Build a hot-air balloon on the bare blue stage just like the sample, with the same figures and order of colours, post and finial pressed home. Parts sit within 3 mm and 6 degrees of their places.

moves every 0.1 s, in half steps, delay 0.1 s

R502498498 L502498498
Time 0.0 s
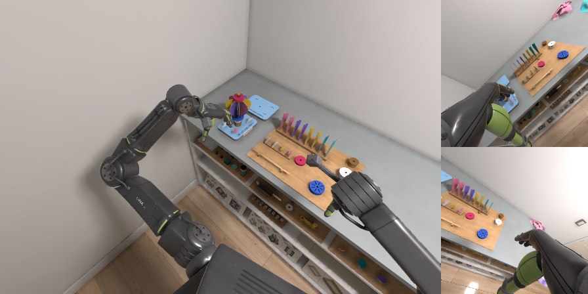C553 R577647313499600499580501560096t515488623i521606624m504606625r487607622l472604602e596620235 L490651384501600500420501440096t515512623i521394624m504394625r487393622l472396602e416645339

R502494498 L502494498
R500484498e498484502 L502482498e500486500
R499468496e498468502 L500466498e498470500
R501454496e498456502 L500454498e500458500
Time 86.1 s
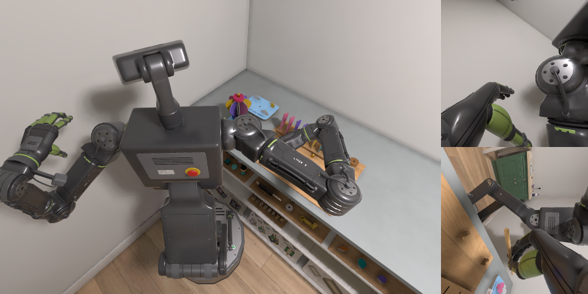C553 R549688391450571550430500429000t514538624i524553626m506552624r490542557l478542551e574644317 L374627360486571569483567428096t515512623i521394624m504394625r487393622l472396602e351677325

hold
hold
Rt502502501i500501500m500501500
Rm500501500
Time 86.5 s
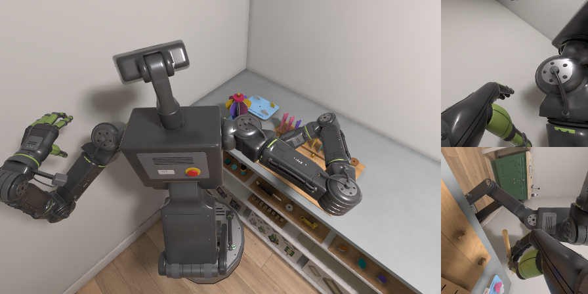C553 R549687391450570550430500429000t514537624i524553626m506552624r490542556l478542551e574644316 L374627360486571569483567428096t515512623i521394624m504394625r487393622l472396602e351677325

Rt502501501m500499500
Rt502504500m500499500
Rt503506498
R498498502t502504499i499500500
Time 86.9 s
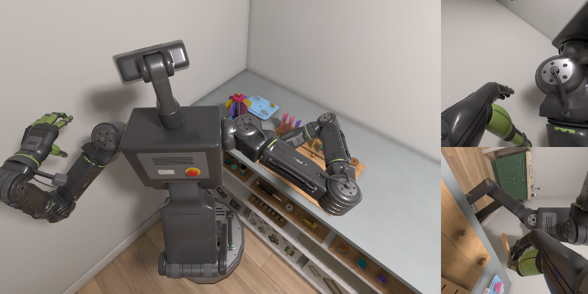C553 R549687391450570550430500429001t515538626i524555627m506552624r490542556l478542551e574644316 L374627360486571569483567428096t515512623i521394624m504394625r487393622l472396602e351677325

hold
hold
hold
R502522502503504504500
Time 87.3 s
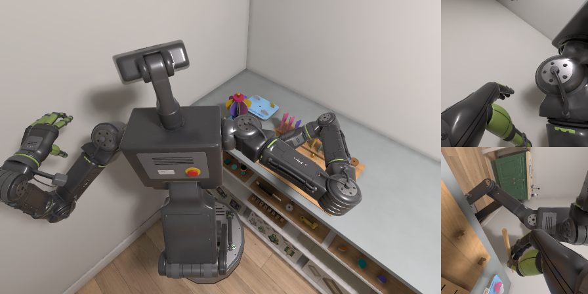C553 R549687391450570550430500429001t516539625i524557627m506552624r490542556l478542551e574644316 L374627360486571569483567428096t515512623i521394624m504394625r487393622l472396602e351677325

R505546503507506507500
R505562503509508509500
R504568501507508509500
R504564501505506505500
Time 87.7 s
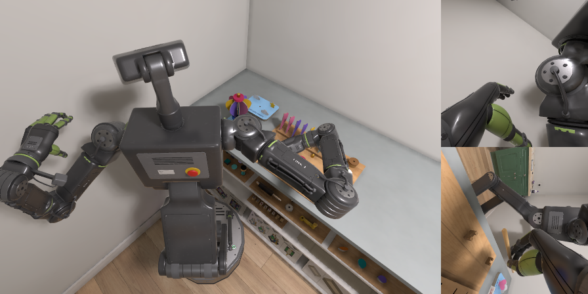C553 R550697391448565556426499432001t516539625i524557627m506552624r490542556l478542551e573647316 L374627360486571569483567428096t515512623i521394624m504394625r487393622l472396602e351677325

R502556502504504501500e492528497
R500548502502502500500e490538499
R498540502e488542500
R498522502e492526501
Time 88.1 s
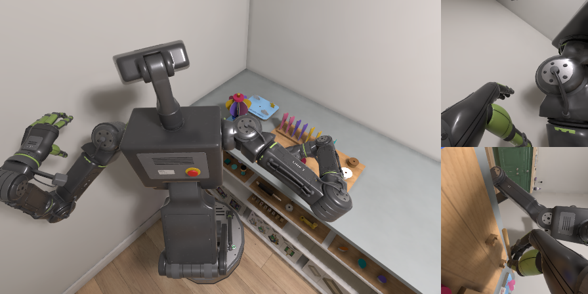C553 R550709391448562559425499434001t516539625i524557627m506552624r490542556l478542551e572653316 L374627360486571569483567428096t515512623i521394624m504394625r487393622l472396602e351677325

hold
R500500502
hold
hold
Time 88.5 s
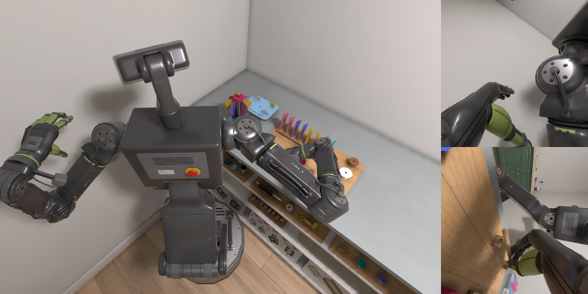C553 R550711391448563559425499434001t516539625i524557627m506552624r490542556l478542551e571657316 L374627360486571569483567428096t515512623i521394624m504394625r487393622l472396602e351677325

hold
R498504502
R498508502e494514499
R500512502e492520499
R500512502e492516497
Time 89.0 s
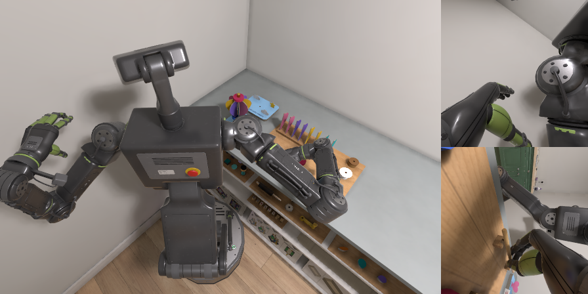C553 R550712392448563559425500434001t516539625i524557627m506552624r490542556l478542551e571658316 L374627360486571569483567428096t515512623i521394624m504394625r487393622l472396602e351677325

hold
Rt500500499
Rt500498500i500499500m500502501
Rt499498499
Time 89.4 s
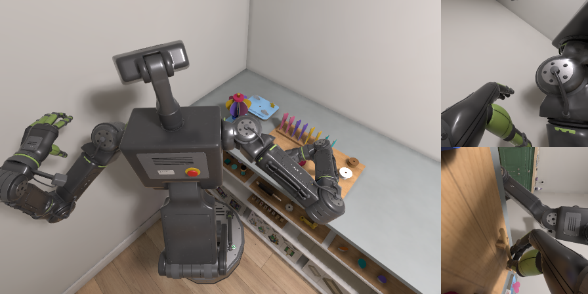C553 R550713391448562559425500434001t515538625i524557627m506551624r490542556l478542551e570660316 L373627360486571569483567428096t515512623i521394624m504394625r487393622l472396602e351677325

Rt500500499i499500500m501503502
Rt500502500i499500500m501503502
Rt501502500i500501500
hold
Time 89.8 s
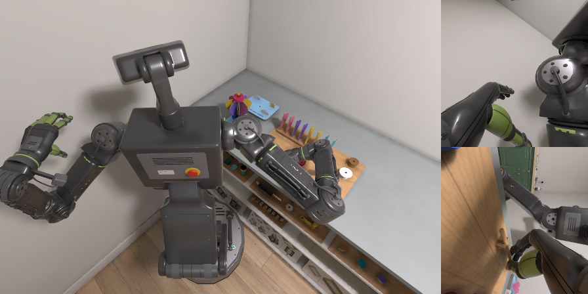C553 R550713391448562559425500434002t515538625i523558627m507552624r490542556l478542551e570660316 L374627360486571569483567428096t515512623i521394624m504394625r487393622l472396602e351677325

hold
Rm500502501
Rm500501500
Rt500499500i500501500
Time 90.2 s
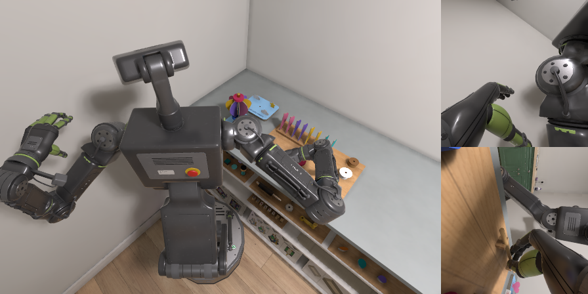C553 R550713391448562559425500434003t516539624i524559627m507553624r490542556l478542551e570660316 L374627360486571569483567428096t515512623i521394624m504394625r487393622l472396602e351677325

Rt500496500i499503500m500503500
Rt500494500i499505500m500505500
Rt500491500i499510499m500513501r500500503l501498503
Ri500506498m500510501r500499504l501497504
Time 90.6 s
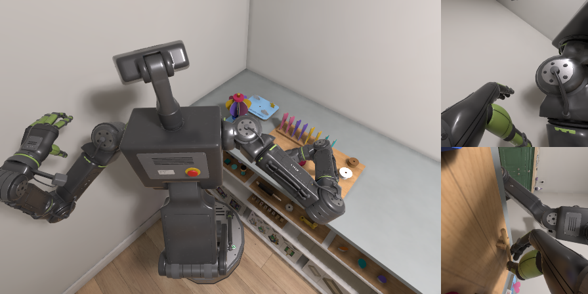C553 R550714392449563559425500434011t515534624i523562627m506557624r490542556l478542551e570660316 L374627360486571569483567428096t515512623i521394624m504394625r487393622l472396602e351677325

Ri501502499m500506501r500500505l500499503
Ri501499499r500500504l500499502
Rr500500503l500500502
hold
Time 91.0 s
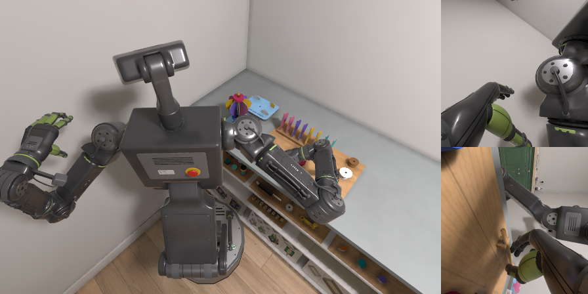C553 R550714392449563559425500434022t515529624i523566625m507566625r490542562l478540555e570660316 L374627360486571569483567428096t515512623i521394624m504394625r487393622l472396602e351677325

Rr500500502l500500502
hold
Rl501500502
Rr500499501
Ri500499500
R495502507495494497500r500499501l500500501
R489502512491490491500r500499501
